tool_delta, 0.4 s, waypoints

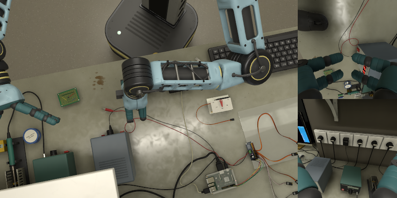R -316 688 -16, 32 18 -93, -94 -4 -34, 112, tips 19 -95 113, 19 94 113, -19 94 113, -19 -95 113. L -52 847 85, -11 98 -19, 18 -17 -97, 14, tips 19 15 109, 19 -15 109, -19 -15 109, -19 15 109. Camera 1003, 0 99 12, 100 0 0

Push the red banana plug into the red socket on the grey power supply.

R518498585487495500500t500500500i500500500m500500500r500500500 L433498495484505545501t500500501i500500500m500500500r500500500
